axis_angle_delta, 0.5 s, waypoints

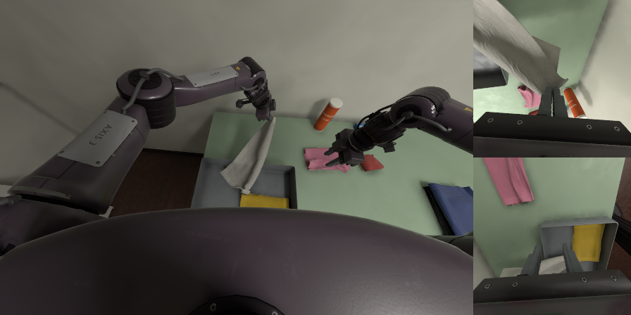R 394 -351 320, 8 14 -99, -99 11 -6, 36. L 618 -150 302, 21 -40 -89, 95 -12 28, 2. Base. Head 0 62. Camera 122 -4 849, 47 0 -89, 0 -100 0

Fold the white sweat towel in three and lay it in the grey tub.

right position: 0.0 0.0 0.0
left position: 0.0 0.0 0.0; rotation: -0.32 -0.62 0.71 0.1; gripper: 0.0
base: 0.0 0.0 0.0
